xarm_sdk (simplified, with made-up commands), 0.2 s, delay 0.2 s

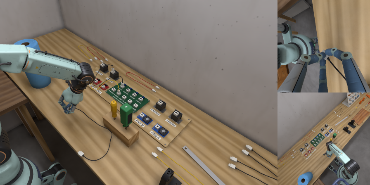R 286 10 965, -36 34 -87, 65 -58 -49, 5, tips 0 -2 144, 15 4 145, -13 4 145. Base. Camera 61 -661 1679, 55 48 -69, 68 -73 4
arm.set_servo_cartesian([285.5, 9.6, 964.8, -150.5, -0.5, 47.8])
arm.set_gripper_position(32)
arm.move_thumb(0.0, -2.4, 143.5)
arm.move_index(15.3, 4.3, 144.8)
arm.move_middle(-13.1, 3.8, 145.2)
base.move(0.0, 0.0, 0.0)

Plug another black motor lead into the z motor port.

arm.set_servo_cartesian([314.1, 70.9, 981.4, -159.4, -3.4, 63.2])
arm.set_gripper_position(0)
arm.move_thumb(0.0, 3.7, 140.4)
arm.move_index(-7.7, -1.7, 131.8)
arm.move_middle(10.9, -3.2, 130.3)
base.move(0.1, 0.0, 0.0)
